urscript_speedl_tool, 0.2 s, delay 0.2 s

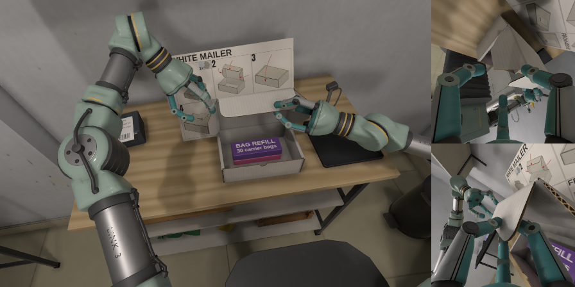R 133 472 460, -92 -3 40, -1 100 5, 0, tips 0 -10 146, 5 3 145, -5 3 146. L -74 452 460, 52 84 -14, 23 1 97, 70, tips 0 43 147, 37 -22 147, -37 -22 146. Base. Camera 695, -7 80 59, 100 8 0

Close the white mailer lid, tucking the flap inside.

speedl(in_tool([0.002, 0.001, -0.002, 0.00, 0.00, 0.00]), a=5) # right
rq_move(207) # right
set_thumb([0.000, 0.000, 0.000]) # right
set_index([0.000, 0.000, 0.000]) # right
set_middle([0.000, 0.000, 0.000]) # right
speedl(in_tool([-0.029, 0.028, 0.070, 0.00, 0.00, 0.00]), a=5) # left
rq_move(130) # left
set_thumb([0.000, 0.000, 0.000]) # left
set_index([0.000, 0.000, 0.000]) # left
set_middle([0.000, 0.000, 0.000]) # left
set_base([0.000, 0.000, 0.00])
